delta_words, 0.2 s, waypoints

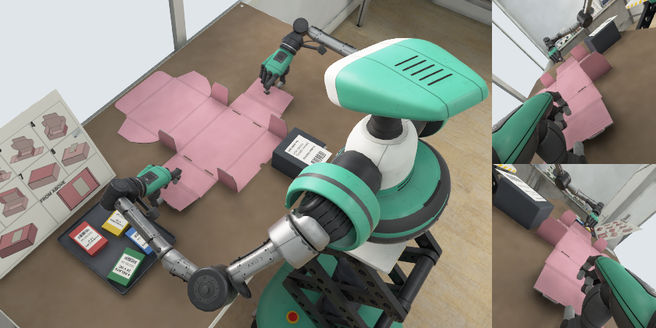R 120 1139 1138, -17 96 -22, -59 -28 -76, 31, tips 16 15 108, 16 78 107, 6 44 74, -10 40 66, -21 39 59. L -185 1140 739, 16 96 22, -58 27 -77, 31, tips 16 -15 108, 16 -78 108, 6 -44 75, -10 -40 66, -21 -39 60. Base. Camera 1164, 2 80 59, 100 -3 0

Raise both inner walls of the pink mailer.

R left 6 up 14 near 8 tipaway 0 close 4t499504498i500501501m500500500r500500500l500500500 L right 7 up 14 away 8 tipaway 0 close 3t499497499m500501499r500500500l500500500 B500500500
